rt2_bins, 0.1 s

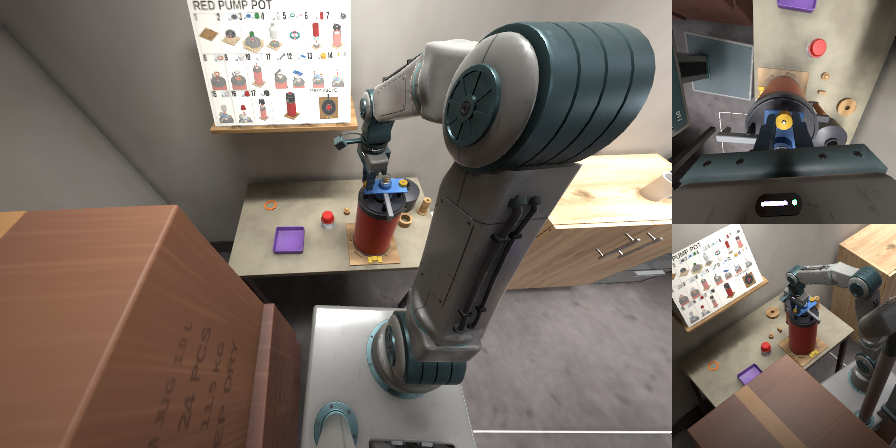R 489 77 1042, -1 0 -100, 96 27 0, 23. Base. Head 2 54. Camera -4 153 1512, 58 2 -81, 4 -100 0

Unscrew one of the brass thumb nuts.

0 128 128 128 128 128 173 214 128 128 128 128 128
